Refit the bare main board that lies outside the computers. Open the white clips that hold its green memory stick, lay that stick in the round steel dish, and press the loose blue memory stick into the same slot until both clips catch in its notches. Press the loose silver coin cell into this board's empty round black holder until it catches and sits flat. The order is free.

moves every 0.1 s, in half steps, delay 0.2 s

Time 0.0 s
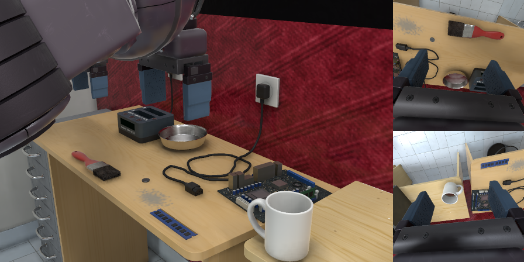C520 R490543400500600501438500579094e464513318 L434565504500600499438501578094e391530578

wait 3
R500502500
R500504500501502502500
R503504500
R503506500503502500500e502510499
R501508502503502500500e502512499
R501508502503504500500e502512499
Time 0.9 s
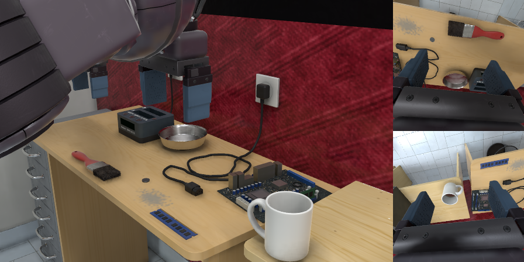C520 R491544400500600501439499579094e464513318 L434565504500600499438501578094e391530578

R502510503504504502500e502514499
R504510502504504502500e502518496
R503512500504504502500e503516500
R502512503504504502500e502518496
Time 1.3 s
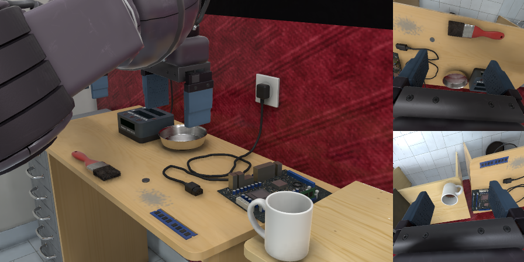C520 R491546401499600503441497580094e464516318 L434565504500600499438501578094e391530578

R504516505502504503500e506516501
R504516505505506504500e503516500
R504516505505506504500e504522499
R503518508505506504500e507528499
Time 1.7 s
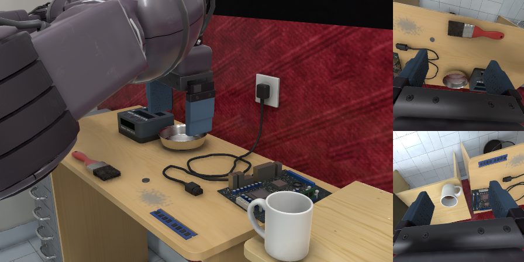C520 R492549401497600506443493582094e465519318 L434565504500600499438501578094e391530578

R505520509505506504500e507528499
R505520509506506505500e506526501
R503520510506504505500e508524504
R503524513506504505500e509526505
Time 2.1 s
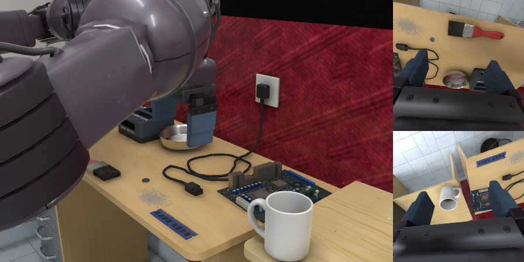C520 R493553403495599510448489584094e466525318 L434565504500600499438501578094e391530578

R502524516506506505500e511528507
R502524516506506505500e512536506
R503526520508504507500e513536507
R503524523508504507500e513528507
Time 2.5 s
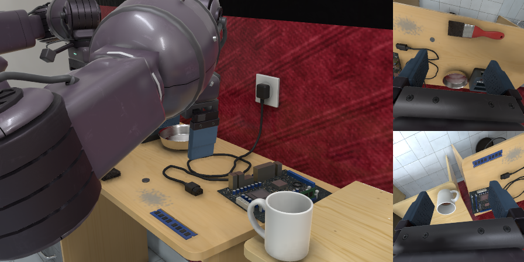C520 R493557406491598515451482586094e468530319 L434565504500600499438501578094e391530578

R500526523506504505500e514532512 Le503506500
R502528529506504505500e515536513
R500526530508504507500e518532517
R498526530506504508500e518532514
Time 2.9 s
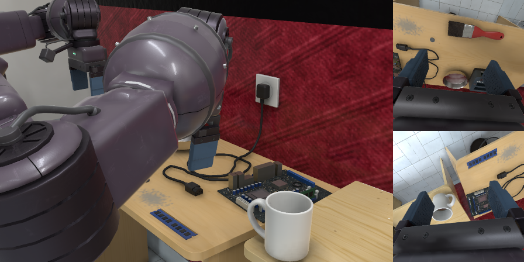C520 R494563410487597520455476586094e471538321 L434565504500600499438501578094e392531578

R498528534506502508500e522536521
R498528540506502508500e523538523
R494522538508502507500e521532524
R491522537506500508500e522530526
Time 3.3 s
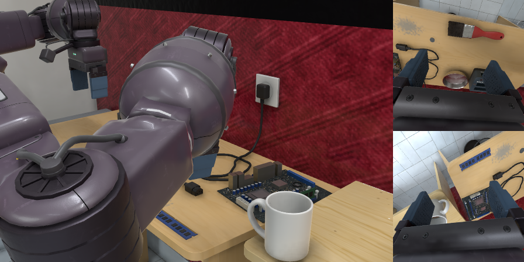C520 R494569417482595525459470586094e475545325 L434565504499600499438500578094e391531578

R493526543503500508500e525530526
R493524546505500506500e526526530
R488520547505498506500e527524532
R488518547503498508500e528526536
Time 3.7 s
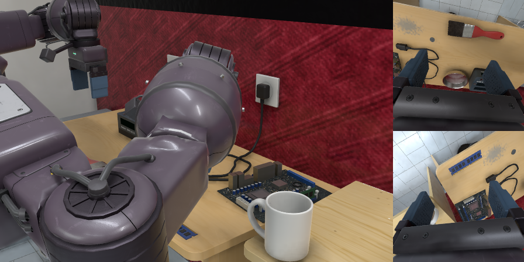C520 R492574426477593529462464585094e481551330 L435565504500600499438501578094e391531578

R488520550503498508500e529524541
R485518549502498506500e529522541
R482516549501496504500e530516542
R482514549501496504500e529512541
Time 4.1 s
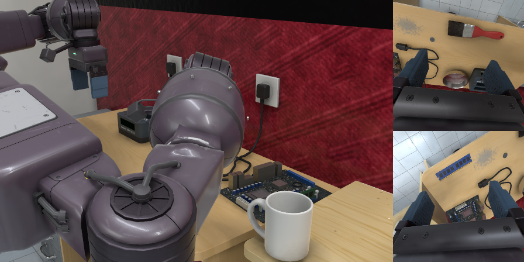C520 R490578435473591531463460584094e487556338 L434565504500600499438501578094e391530578

R482514549501496504500e529512544
R481514547501496504500e529506544
R478512547500496503500e529502544
R477510546498494501500e528498546
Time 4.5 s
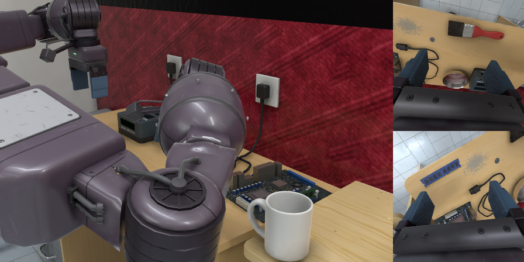C520 R486582447468590531462458582094e493560348 L434565504500600499438501578094e391530578

R477508543498494501500e527494548
R479508542497496500500e525492546
R478510540497496500500e525490546
R478508537496494498500e525486546
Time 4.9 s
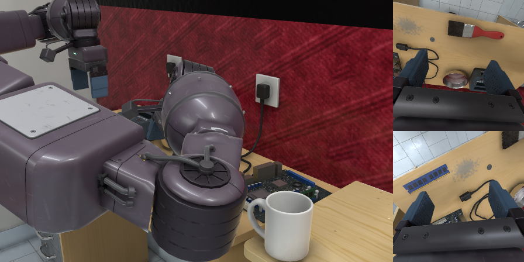C520 R481585457465589528459459581094e500559358 L434565504500600499438501578094e391530578

R478508534496494498500e524484547
R480506533496494498500e523480546
R480506530495496496500e520478545
R484506528495496494500e519474544
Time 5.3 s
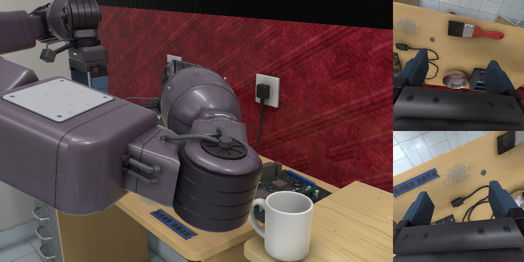C520 R477586464465591525456461581094e505557369 L434565504500600499438501578094e391531578

R484506525495496494500e516472541
R486508521494496495500e515472539
R489506519494496495500e515470539
R491506517494498492500e514468537
